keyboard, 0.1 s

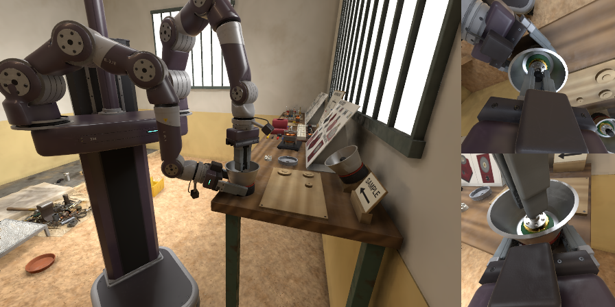R 34 309 616, 94 33 9, 10 0 -99, 84. L 38 244 616, 0 100 1, 79 0 61, 18. Base. Camera 332, 0 31 95, 100 0 0

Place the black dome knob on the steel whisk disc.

R> x10 L> x18
